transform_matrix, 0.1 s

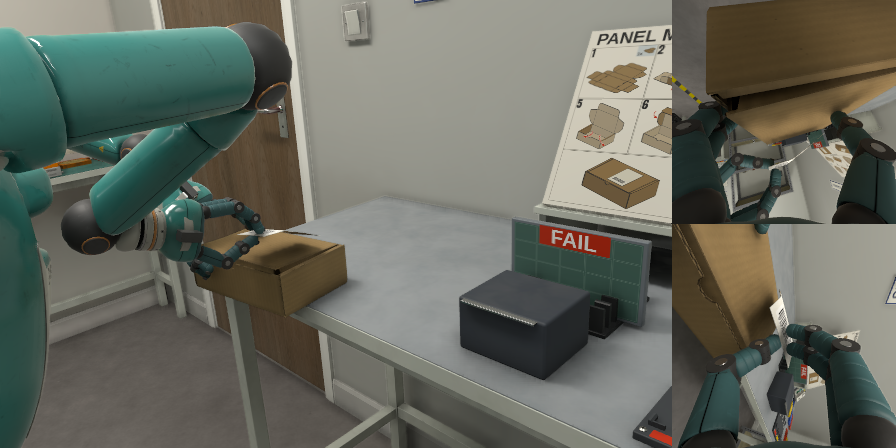R 444 -14 928, 95 -7 -31, 30 -3 95, 3, tips 0 -10 142, 12 10 144, -12 10 144. L 463 99 872, 28 -64 -72, 96 12 26, 106, tips 0 62 146, 12 -61 147, -12 -61 147. Base. Camera 28 -726 1192, 60 74 -31, 75 -65 -9
right matrix: 0.077 0.304 0.950 0.444 0.997 -0.031 -0.071 -0.014 0.008 0.952 -0.306 0.928; gripper: 0.003; thumb: 0.000 -0.010 0.142; index: 0.012 0.010 0.144; middle: -0.012 0.010 0.144
left matrix: 0.079 0.957 0.278 0.463 0.759 0.124 -0.640 0.099 -0.647 0.262 -0.717 0.872; gripper: 0.106; thumb: 0.000 0.062 0.146; index: 0.012 -0.061 0.147; middle: -0.012 -0.061 0.147
base: 0.000 0.000 0.000

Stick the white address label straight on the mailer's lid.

right matrix: 0.077 0.304 0.949 0.444 0.997 -0.031 -0.071 -0.014 0.007 0.952 -0.306 0.928; gripper: 0.000; index: 0.012 0.008 0.145; middle: -0.012 0.008 0.145
left matrix: 0.078 0.957 0.278 0.463 0.760 0.123 -0.638 0.099 -0.646 0.261 -0.718 0.872
